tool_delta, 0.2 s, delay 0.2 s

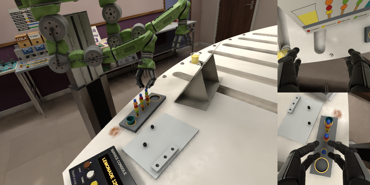R -25 438 770, -19 88 -43, -91 0 42, 22, tips 18 -19 147, 18 19 146, -18 19 146, -18 -18 146. L 258 354 1103, 0 100 0, -79 0 -62, 126, tips 18 74 147, 18 -74 147, -18 -74 147, -18 74 147. Base. Camera 595, -7 52 85, 99 14 0

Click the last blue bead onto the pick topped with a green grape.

R488500495499467500499t500500500i500500500m500500501r500499501 L500501500500500500500 B500500500
